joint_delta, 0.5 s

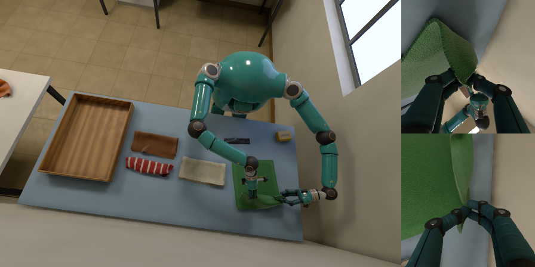R joints 108 31 -74 79 63 -61 67, 646 91 111, 51 31 -80, 83 8 55, 0, tips 0 -6 143, 12 6 145, -12 6 145. L joints 75 65 -52 52 -31 71 -49, 641 272 91, 22 -89 -41, 73 -13 67, 0, tips 0 6 143, 12 -7 145, -12 -7 145. Torso joints 412. Base. Camera 757 -272 1117, -38 4 -92, -13 99 10

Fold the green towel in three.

R466518476591383507597500t500512494i500490496m500491496 L487513508546441488357500t500485492i500513494m500513494 B500500500
